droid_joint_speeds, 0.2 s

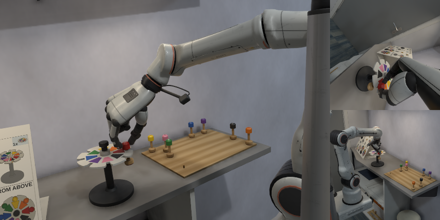R joints -19 -16 118 21 54 -111, 493 240 167, 46 -3 -89, 3 100 -1, 7, tips 21 47 176, 22 86 177, 10 64 89, -14 61 80, -31 60 72. Torso joints 375. Base. Camera -257 548 469, 82 -51 -26, -55 -83 -10

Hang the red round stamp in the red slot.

[-0.44, -0.24, 0.19, -0.73, -0.62, 1.69, 1.00, 0.000, 0.000, 0.000, 0.000, 0.000, 0.000, 0.000, 0.000, 0.000, 0.000, 0.000, 0.000, 0.000, 0.000, 0.000, 0.000, 0.000, 0.000, 0.00]
